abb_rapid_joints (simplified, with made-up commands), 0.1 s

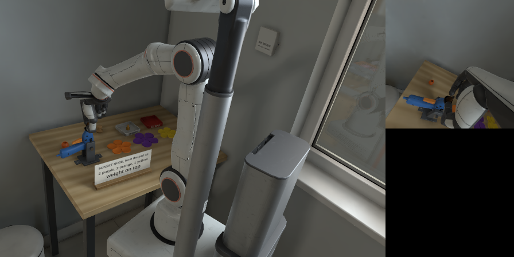R joints 7 -1 125 -38 28 40, 579 -89 154, 0 2 -100, 88 -48 0, 10, tips 25 44 155, 25 89 157, 9 62 105, -14 57 94, -30 56 84. Torso joints 447. Base. Camera -293 641 859, 42 -75 -50, -81 -56 16
MoveAbsJ [7.0,-1.4,125.2,-38.0,28.1,39.7], v10, fine, tool0;
g_MoveTo 10.1;
Set_thumb [24.7,44.2,154.6];
Set_index [25.1,89.5,156.6];
Set_middle [9.2,61.7,105.3];
Set_ring [-14.2,57.1,93.7];
Set_little [-30.0,55.5,84.3];
Set_torso [447.0];
Set_base [0.0,0.0,0.0];

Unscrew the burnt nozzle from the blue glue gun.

MoveAbsJ [2.8,0.3,123.3,-52.0,38.6,60.4], v600, fine, tool0;
g_MoveTo 9.8;
Set_thumb [24.8,43.8,154.6];
Set_index [25.5,89.6,156.4];
Set_middle [9.2,61.8,105.5];
Set_ring [-14.3,57.1,93.6];
Set_little [-29.6,55.5,84.1];
Set_base [-0.1,0.2,0.0];
